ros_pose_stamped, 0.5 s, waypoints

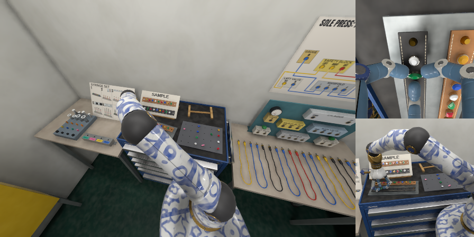R 530 299 987, 0 0 -100, 46 -89 0, 20, tips 0 -18 132, 16 9 133, -16 9 132. Base. Camera 18 138 1604, 66 -11 -74, -17 -99 0
pose: {position: {x: 0.5301, y: 0.2987, z: 0.9873}, orientation: {x: 0.972, y: 0.237, z: 0.001, w: 0.001}}
gripper: {position: 0.0198}
thumb: {thumb_x: 0.0000, thumb_y: -0.0177, thumb_z: 0.1324}
index: {index_x: 0.0157, index_y: 0.0090, index_z: 0.1326}
middle: {middle_x: -0.0156, middle_y: 0.0087, middle_z: 0.1321}
base: {forward: 0.0000, left: 0.0000, turn_left: 0.000}

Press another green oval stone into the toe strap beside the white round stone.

pose: {position: {x: 0.5288, y: 0.2972, z: 0.9964}, orientation: {x: 0.970, y: 0.242, z: 0.004, w: 0.001}}
gripper: {position: 0.0202}
thumb: {thumb_x: 0.0000, thumb_y: -0.0178, thumb_z: 0.1324}
index: {index_x: 0.0151, index_y: 0.0085, index_z: 0.1326}
middle: {middle_x: -0.0158, middle_y: 0.0088, middle_z: 0.1321}
base: {forward: 0.0002, left: -0.0004, turn_left: 0.001}
